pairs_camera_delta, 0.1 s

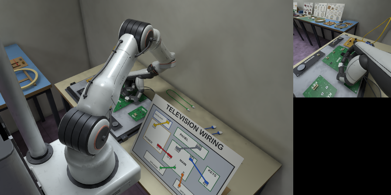R -100 5 1364, -31 92 25, -82 -39 42, 8, tips 24 45 155, 26 84 157, 9 64 89, -15 61 79, -31 60 72. Base. Camera 967, 0 -74 -67

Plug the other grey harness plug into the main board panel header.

position x=+0 y=+0 z=+1 grip=-8 thumb thumb_x=+1 thumb_y=+4 thumb_z=-2 index index_x=+1 index_y=-5 index_z=-2 middle middle_x=+0 middle_y=+0 middle_z=+0 ring ring_x=+1 ring_y=+0 ring_z=+0 little little_x=+1 little_y=+0 little_z=+1 | base forward=+0 left=+0 turn_left=+0.0
